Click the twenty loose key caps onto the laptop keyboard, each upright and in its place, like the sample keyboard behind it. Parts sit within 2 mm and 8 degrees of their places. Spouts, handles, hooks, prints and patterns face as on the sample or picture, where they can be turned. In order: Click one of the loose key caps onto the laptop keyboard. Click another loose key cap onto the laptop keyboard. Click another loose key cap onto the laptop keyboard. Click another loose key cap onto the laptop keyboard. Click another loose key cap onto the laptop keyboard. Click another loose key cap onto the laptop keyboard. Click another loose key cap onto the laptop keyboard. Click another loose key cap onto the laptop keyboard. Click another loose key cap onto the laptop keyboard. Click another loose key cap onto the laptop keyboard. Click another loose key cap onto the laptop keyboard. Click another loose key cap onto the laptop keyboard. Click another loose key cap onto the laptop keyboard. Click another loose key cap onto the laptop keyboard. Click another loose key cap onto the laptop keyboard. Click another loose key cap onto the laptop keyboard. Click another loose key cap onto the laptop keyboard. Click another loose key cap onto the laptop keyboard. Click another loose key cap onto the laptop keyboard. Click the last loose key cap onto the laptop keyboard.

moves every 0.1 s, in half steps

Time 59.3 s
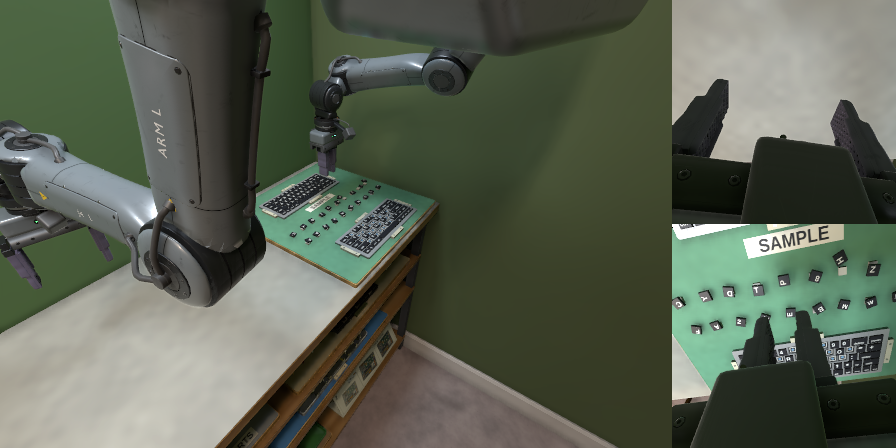C535 R494614477500600500559500580022e560535443 L387601360500600500576500565094e467554318

Re491530460
Re492528457
Re492526457
Re492524457
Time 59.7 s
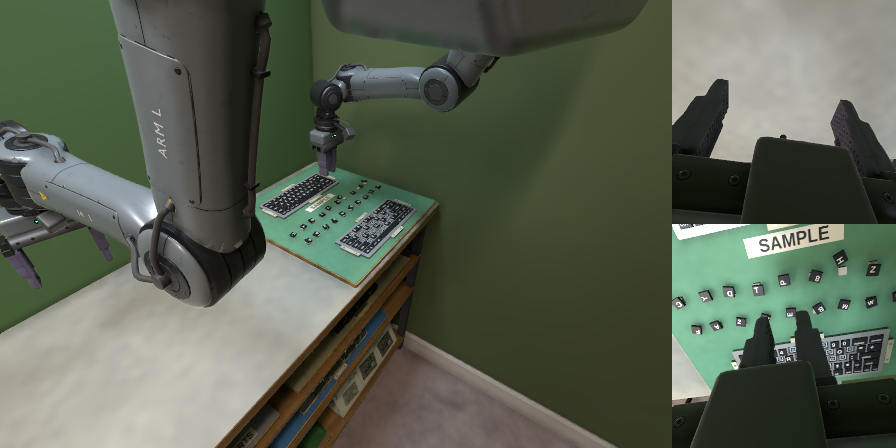C535 R494614477500600500559500580022e558541434 L387601360500600500576500565094e467554318

Re494522456
R500500500e497516468
Re501508484
hold
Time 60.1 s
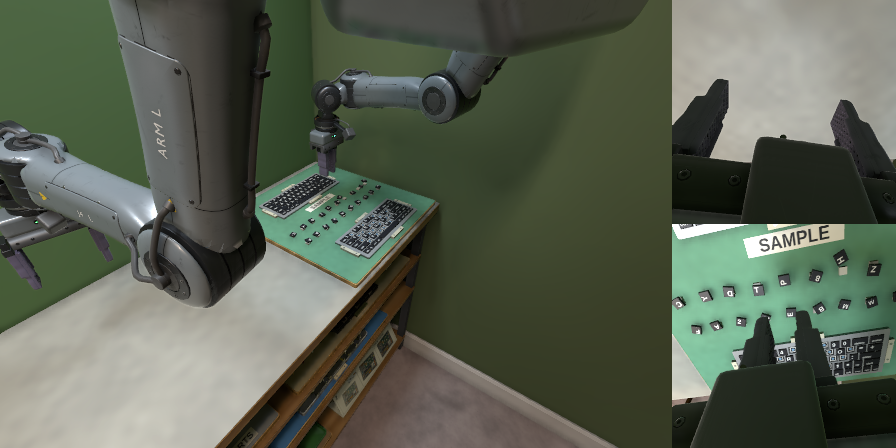C535 R495614477500600500559500580022e557545427 L387601360500600500576500565094e467554318

hold
hold
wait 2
R497500504
R494502505503500501500e500506491
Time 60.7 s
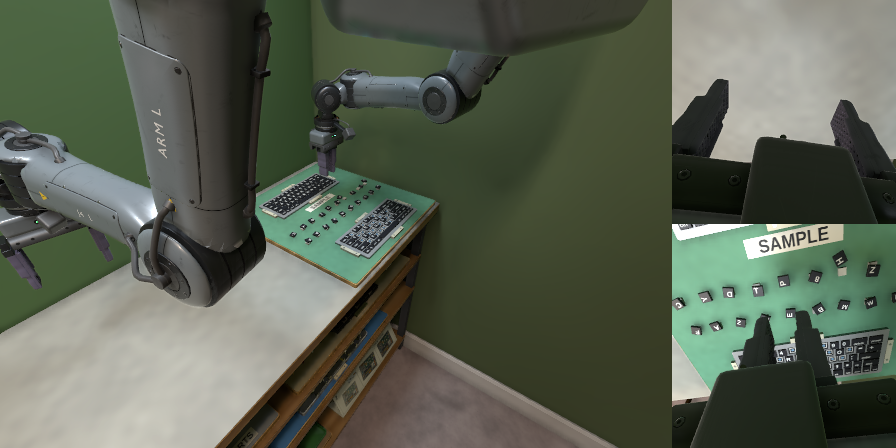C535 R494614478500600500559500580022e557545427 L387601360500600500576500565094e467554318

R490502507e501510479
R490502503503498501500e499510476
R491500504e501510475
R496500504504500498500e499512471
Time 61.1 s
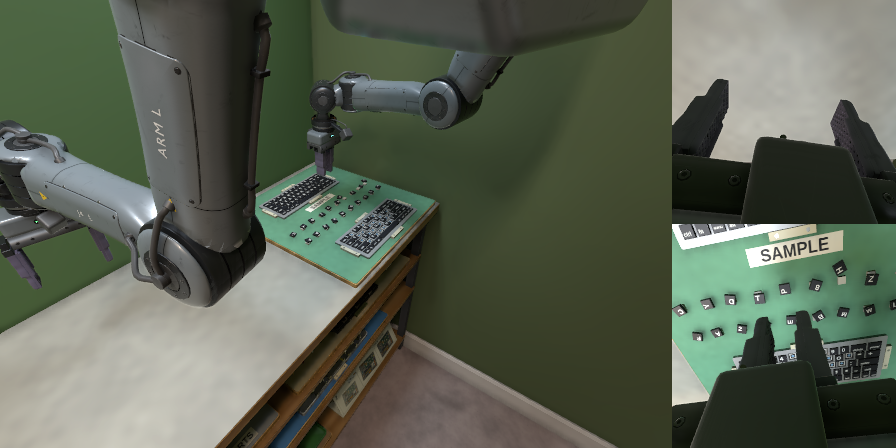C535 R492615479500600502559499581022e557547422 L387601360500600500576500565094e467554318

Re501512470
R504498498500500500500e501512470
R507498496498500501500e501510470
R510500493497500499500e501508475
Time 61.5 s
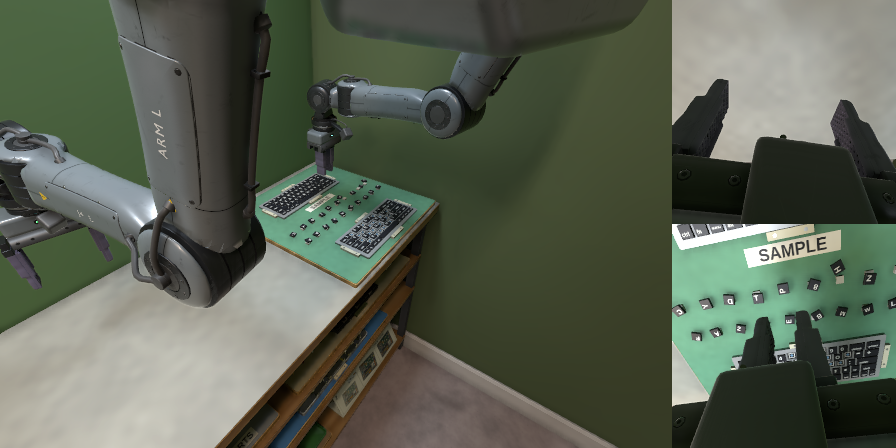C535 R493614479500600502559499581022e557549416 L387601360500600500576500565094e467554318

R509500491497500499500e501506479
R506500495e502504486
R504498498
R502500499500502500500
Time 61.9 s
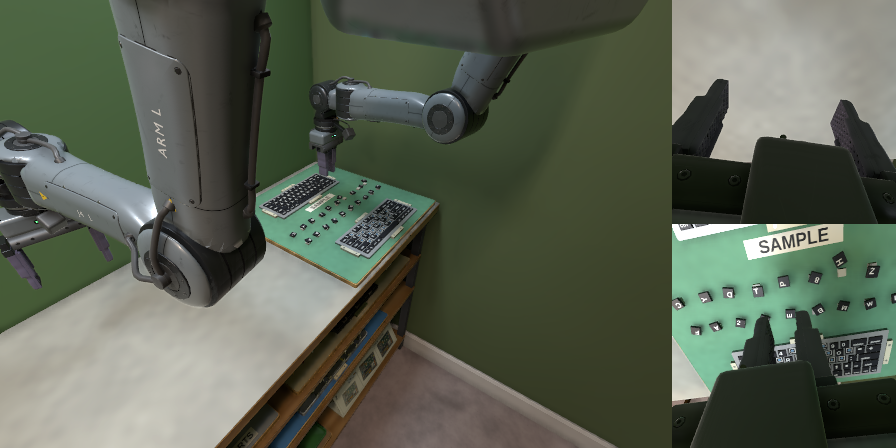C535 R494614478500600500559500581022e557550413 L387601360500600500576500565094e467554318

hold
hold
hold
R500504500 L500504500
R500514500e498516501 L500514500e500516500
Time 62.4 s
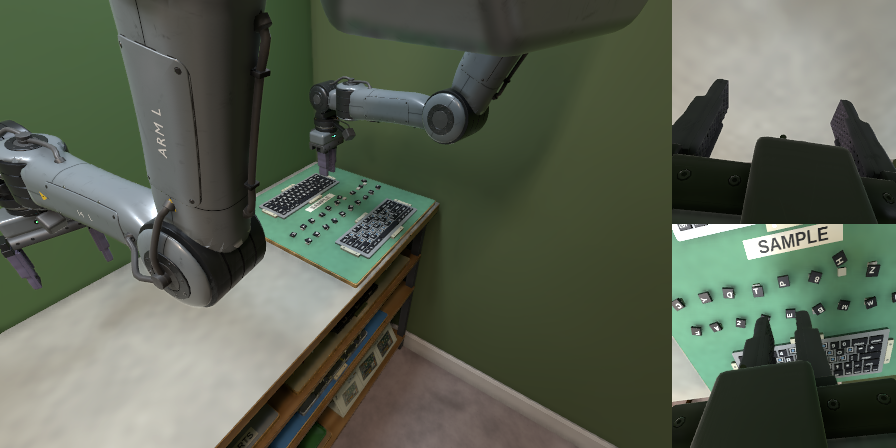C535 R494615477500600500560500580022e557550413 L387601360500600500576500565094e467554318

R500528500e500532500 L500530500e500532500
R500542500e500540500 L500542500e500540500
R500552500e498540501 L500552500e500540500
R500548500e498540501 L500548500e500540500
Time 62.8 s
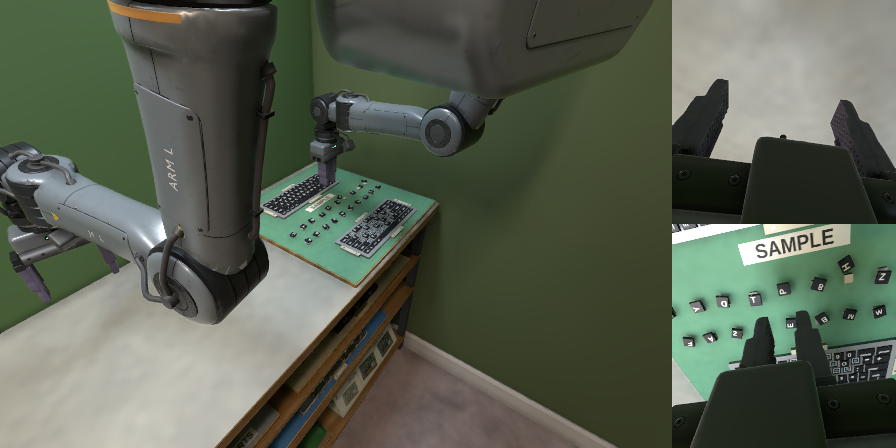C535 R494624478500600500560500580022e557558413 L387611360500600500576500565094e467561318

R500540500e500540500 L500540500e500540500
R500538500e500540500 L500538500e500540500
R500538500e500540500 L500538500e500540500
R500538500e500540500 L500538500e500540500
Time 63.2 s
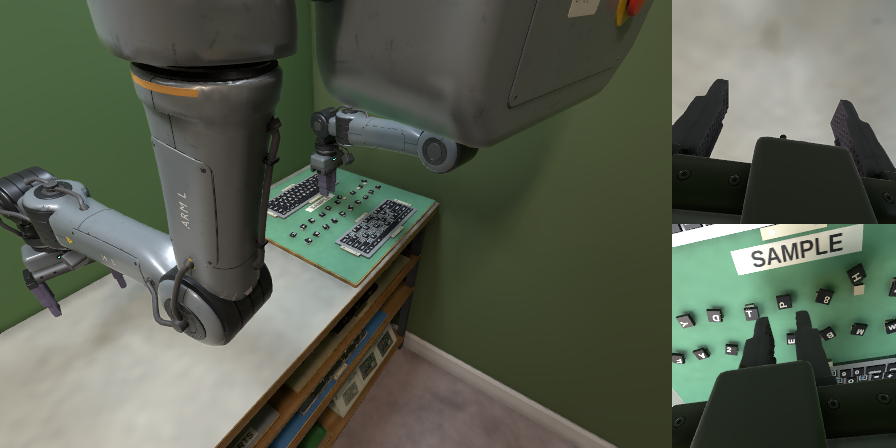C535 R494632477500600500560500580022e557567413 L387620360500600500576500565094e468570318

R500540500e500540500 L500538500e500540500
R500538500e500540500 L500538500e500540500
R500528500e499540498 L500530500e500540500
R500514500e499526498 L500514500e500526500
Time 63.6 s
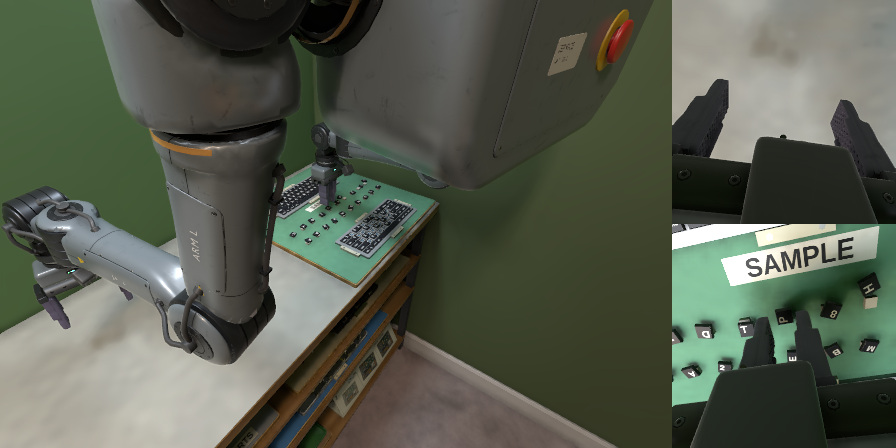C535 R494640478500600500560500580022e557576413 L388627360500600500576500565094e468579318

hold
hold
hold
hold
